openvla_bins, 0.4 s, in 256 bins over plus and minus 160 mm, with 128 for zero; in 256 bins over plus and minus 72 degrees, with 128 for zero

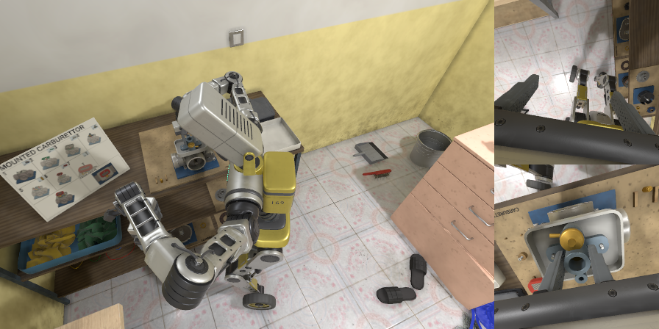R -273 -112 1251, 1 65 76, -93 29 -23, 35. L -302 217 844, 1 65 76, 5 -76 64, 110. Base. Camera 1057, -1 -65 -76

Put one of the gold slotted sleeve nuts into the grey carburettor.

128 127 127 128 128 128 115 128 128 128 128 128 128 255 128 128 128
